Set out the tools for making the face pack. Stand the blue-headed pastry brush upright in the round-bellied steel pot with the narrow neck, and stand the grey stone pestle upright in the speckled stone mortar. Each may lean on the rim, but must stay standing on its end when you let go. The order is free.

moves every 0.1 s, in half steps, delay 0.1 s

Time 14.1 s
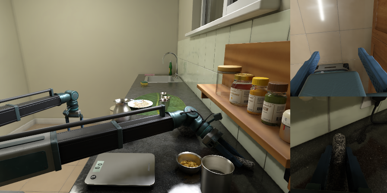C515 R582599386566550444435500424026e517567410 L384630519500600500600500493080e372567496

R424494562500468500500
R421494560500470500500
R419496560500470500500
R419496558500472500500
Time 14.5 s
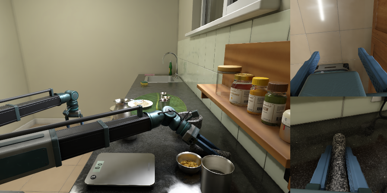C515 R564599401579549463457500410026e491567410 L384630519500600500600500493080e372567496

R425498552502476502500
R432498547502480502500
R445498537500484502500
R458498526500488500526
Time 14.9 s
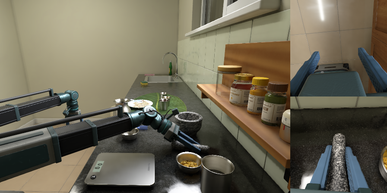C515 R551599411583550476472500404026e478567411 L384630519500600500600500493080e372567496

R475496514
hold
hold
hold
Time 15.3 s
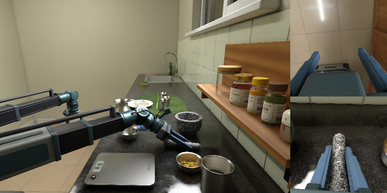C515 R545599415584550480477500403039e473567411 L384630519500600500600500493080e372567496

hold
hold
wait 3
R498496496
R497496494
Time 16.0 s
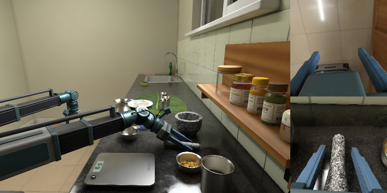C515 R545599414584550480477500403052e473567411 L384630519500600500600500493080e372567496

hold
hold
hold
R498492498 L498492498
R498480498e498484500 L498480498e500484500
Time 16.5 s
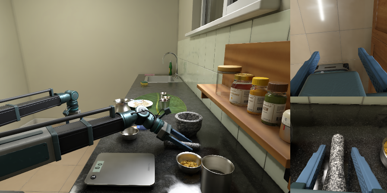C515 R545599414584550480477500403052e473567411 L384630519500600500600500493080e372567496

R498462498e498468500 L498464498e500468500
R498446498e498458500 L498448498e500458500
R498440498e496454500 L498440498e500454500
R498440498e496454500 L498438498e500454500
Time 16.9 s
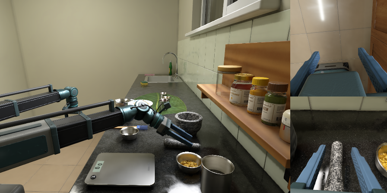C515 R545590414585549480477500403052e472559411 L384622519500600500600500493080e372559496

R498448500e500454500 L500444498e500454500
R498462498e502460500 L500456498e500460500
R498480498e502478498
L498492498
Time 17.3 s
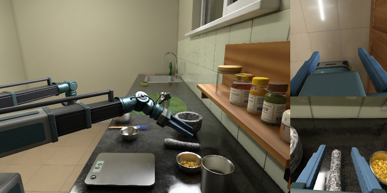C515 R545583414584550480477500403052e472552411 L384614519500600500600500493080e372552496

hold
hold
hold
R510514497503498510500
R520534496506500520500
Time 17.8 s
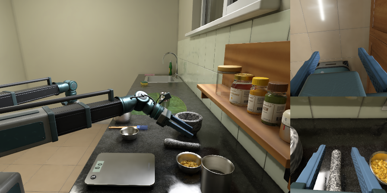C515 R545583414584550480477500403052e473551411 L384614518500600500600500493080e372551496

R527546493507500527500
R526548495507500529500
R522544494507500529500
R518538496507500527500
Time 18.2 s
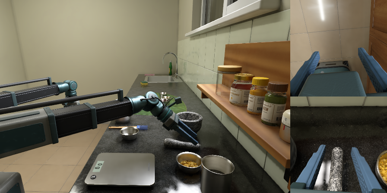C515 R551592413574565483477500403052e483551410 L384614519500600500600500493080e372551496

R512528497504500522500
R508518499504500516500
R504508498503500510500
R502502498
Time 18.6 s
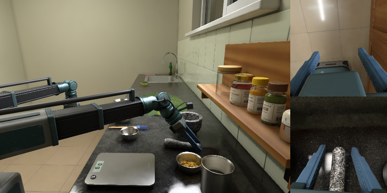C515 R554600413563576485477500403052e493551409 L384614519500600500600500493080e372551496

hold
R498496498500500502500
hold
hold
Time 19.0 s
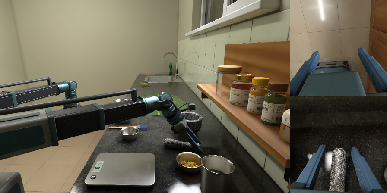C515 R554600413561578486477500403052e494551409 L384614519500600500600500493080e372551496

R496496498500500500490
R492496501500500500471
hold
R496494498
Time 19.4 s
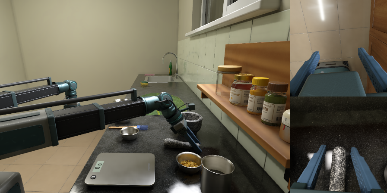C515 R553601413561578486477500403043e494551409 L384614518500600500600500493080e372551496

hold
hold
hold
R498496498500500500496
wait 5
R498492498 L498494500
R498486498 L498488500
R498476498e500482500 L498478498e500482500
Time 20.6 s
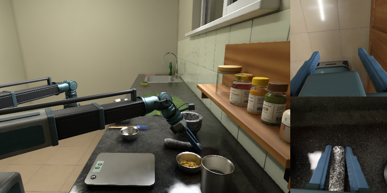C515 R553600413561578486477500403027e494551409 L384614519500600500600500493080e372551496

R500466498500500500505e502472500 L498468498e500472500
R500456498e502462500 L498458498e500462500
R498446498e498456500 L498448498e500456500
R498438498e494454501 L498440498e500454500
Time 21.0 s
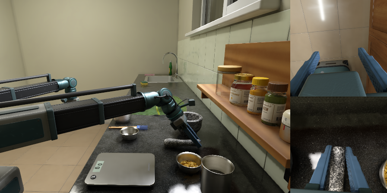C515 R554594413561578485477500403027e493543409 L384607519500600500600500493080e372543496

R498436498e492454501 L498436498e500454500
R498440498e496454500 L498438498e500454500
R498442498e498454500 L498438498e500454500
R498442498502500504500e500454500 L498438498e500454500
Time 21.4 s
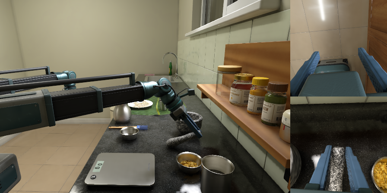C515 R553584413562577485477500403027e493535409 L384599519500600500600500493080e372535496

R498440498e498454500 L498436498e502454500
R498440498e498454500 L498436498e502454500
R498442498e500454502 L498436498e502454500
R498442498e500454502 L500436498e502454500
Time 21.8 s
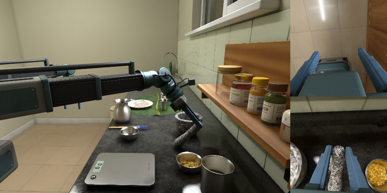C515 R554573413563577485477500403027e493523409 L384587519500600500600500493080e372523496

R498442498e500454502 L498438498e502454500
R498442498e500454502 L498438498e500454500
R498440498e498454502 L498436498e500454500
R496442496e498454500 L498438498e500454500
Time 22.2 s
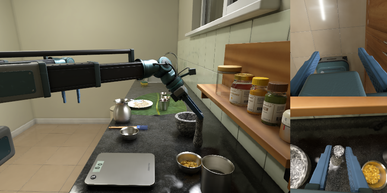C515 R554564413563577485477500403027e493515409 L384578519500600500600500493080e372515496

R496440498e498454500 L498436498e500454500
R498442498e500454502 L498438498e500454500
R498440498e500454502 L498436498e500454500
R498442496e500454502 L498438498e500454500
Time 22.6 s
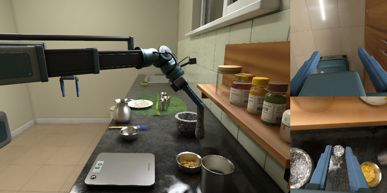C515 R554554413562577485477500403027e493505409 L384568519500600500600500493080e372505496

R496440498e498454502 L498436496e500454500
R498444498e500454502 L498440496e500454500
R498450498e504454502 L498446498e500454500
R498460496e506462499 L498458498e500462502
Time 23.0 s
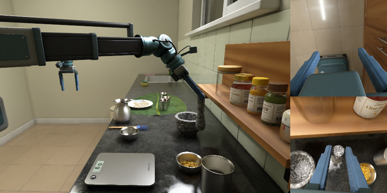C515 R554544413562577485477500403027e493495409 L384558519500600500600500493080e372495496

R496472498e504476502 L498472498e500476500
hold
hold
hold
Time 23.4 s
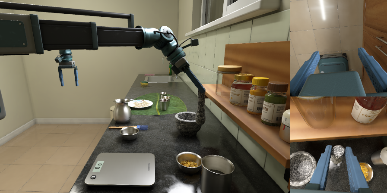C515 R553539413561578486477500403027e493490409 L384553519500600500600500493080e372490496

hold
R496494518500500500490
R496494543
R494494565
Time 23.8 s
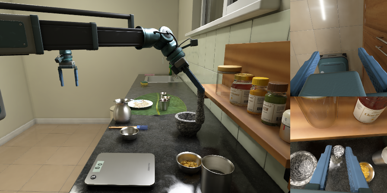C515 R553539416561578486477500403027e493490410 L384553519500600500600500493080e372490496

R493494575
R494494579
R494494579
R494494579
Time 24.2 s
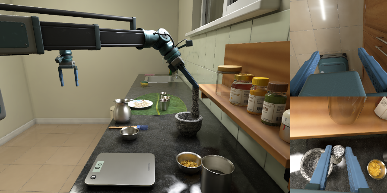C515 R553539432561578485477500403027e494490424 L384553519500600500600500493080e372490496

R493494577
R494494565
R494494547
R494494525
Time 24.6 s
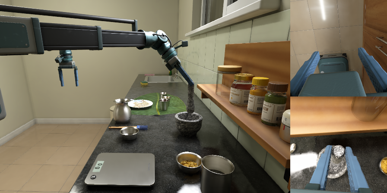C515 R552539447561578485477500403027e494490439 L384553519500600500600500493080e372490496

R497494506
hold
hold
R498494498500500500500
hold
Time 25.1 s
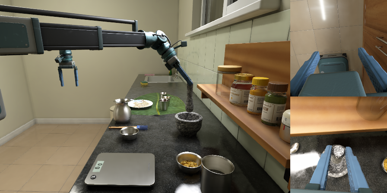C515 R552539450561578486477500403027e494490442 L384553519500600500600500493080e372490496

hold
hold
R496496498 L498500498
R496508498e500516502 L498512498e500516502
R498526498e500532502 L498528498e500532500
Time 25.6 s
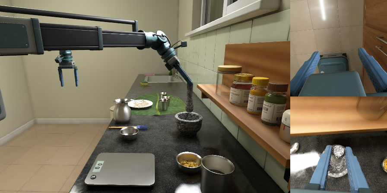C515 R552540450561578486477500403027e495490442 L384554519500600500600500493080e372490496

R498542498e504542502 L498542498e500542500
R498552498e508546499 L498554498e500546500
R498550496e506546499 L498554498e500546500
R498548496e504546500 L496554496e500546500
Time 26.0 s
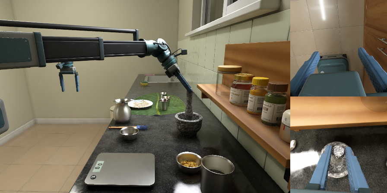C515 R552550450560579486477500403027e495498442 L384563519500600500600500493080e372498496

R496546498e502546502 L496552496e500546500
R496544498e500546502 L498552498e500546502
R496538498e496546502 L498546498e502546502
R498524498e494536503 L498530498e502536502
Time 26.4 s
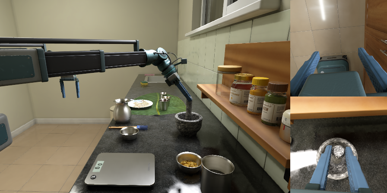C515 R552561450560579486477500403027e495511442 L384574519500600500600500493080e372511496

hold
L498496498
hold
hold
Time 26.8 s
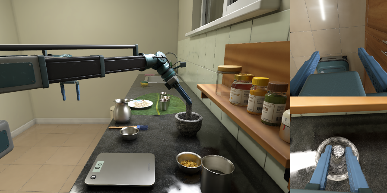C515 R552562450561578486477500403027e495513442 L384576519500600500600500493080e372513496

R498494498
hold
hold
hold
R498494498500500500514
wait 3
R498494498500500500521
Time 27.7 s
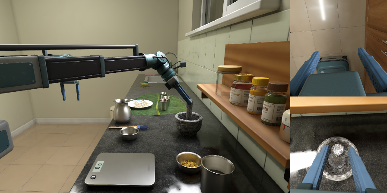C515 R552562450561578486477500403041e495513442 L384576519500600500600500493080e372513496

R480496502
R455496510
R427498517502500502500
R408502521503500506500
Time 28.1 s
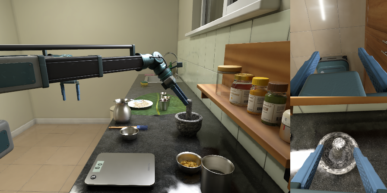C515 R544562452560579486477500403062e487513443 L384576519500600500600500493080e372513496

R400512522501498514500
R398524524502496522500
R398530526505494530500
R398532526505492534500
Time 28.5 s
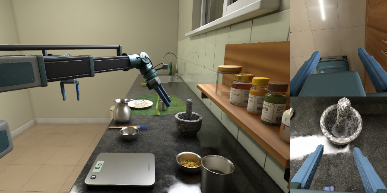C515 R526566457551585488479499402062e477513445 L384576519500600500600500493080e372513496

R400528526505490536500
R404524523505490536500
R404520523505488536500
R406514523505488536500
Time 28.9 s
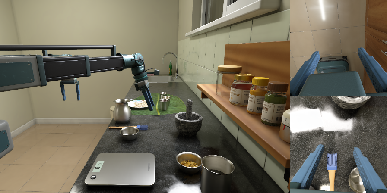C515 R505573462529595494486498401062e471513446 L384576519500600500600500493080e372513496

R418510520505488530500
R435504514506490524500
R459500508504494516500
hold
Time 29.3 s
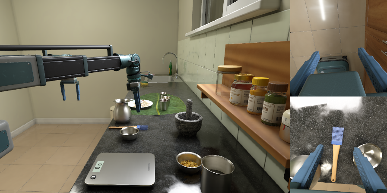C515 R489575466509600500495500400062e467513447 L384576519500600500600500493080e372513496

hold
hold
hold
hold
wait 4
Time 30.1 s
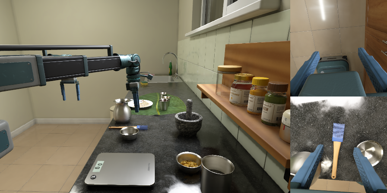C515 R489575467509600499495500400062e467513447 L384576519500600500600500493080e372513496

R498506498e500510500 L498506498e500510500
R498522498e500526500 L498522498e500526500
R498540498e502540500 L498540498e500540500
R498550498e502546500 L498552498e500546500
R498554498e502546500 L498554498e500546500
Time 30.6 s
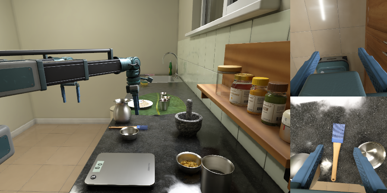C515 R489580467509600499495500400062e467517447 L384580519500600500600500493080e372517496

R498554498e502546500 L498554498e500546500
R498554498e502546500 L498554498e500546500
R498550498e500546500 L498550498e500546500
R498538498e498542500 L498538498e500542500
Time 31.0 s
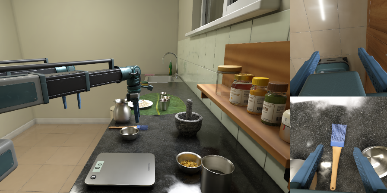C515 R489590467508600499495500400062e467528447 L384591519500600500600500493080e372528496

L498520498
hold
hold
R498496498
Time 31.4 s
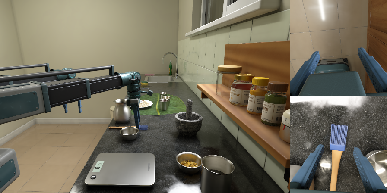C515 R489596467509600499495500400062e467533447 L384596519500600500600500493080e372533496

hold
hold
R498504498e502510500 L500506498e500510500
R498520498e502524500 L500520498e500524500
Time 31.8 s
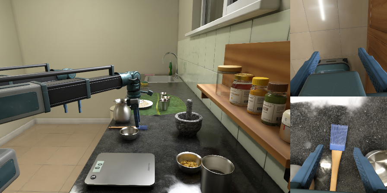C515 R489596467509600499495500400062e467533447 L384596519500600500600500493080e372533496

R498530498e502534500 L498530498e500534500
R498524498e502528500 L498524498e500528500
hold
L498498498
